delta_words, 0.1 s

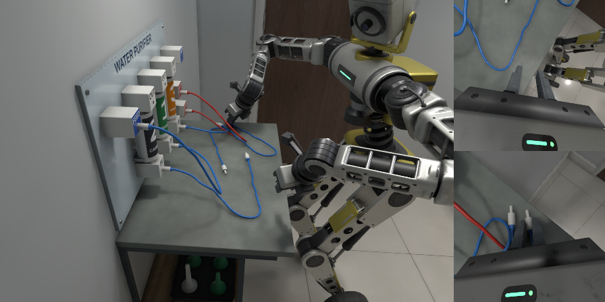R 19 598 1112, -38 86 35, 68 0 73, 13. L 160 521 613, -16 83 53, 96 0 29, 30. Base. Camera 616, 1 55 83, 100 -1 0

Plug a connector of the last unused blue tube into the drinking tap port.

R right 4 up 32 near 5 ccw 1 close 12 L right 0 B500500500
